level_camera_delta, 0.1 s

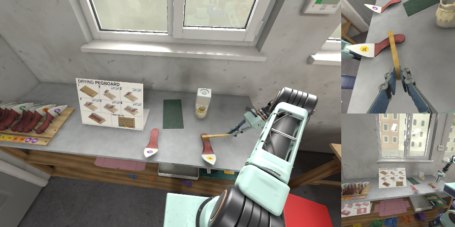R 363 713 459, -68 71 -17, -6 18 98, 13. Base. Head 6 49. Camera 761, 0 75 66, 100 0 0

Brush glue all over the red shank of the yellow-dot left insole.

R500504511498501499496 B500500500 E499500
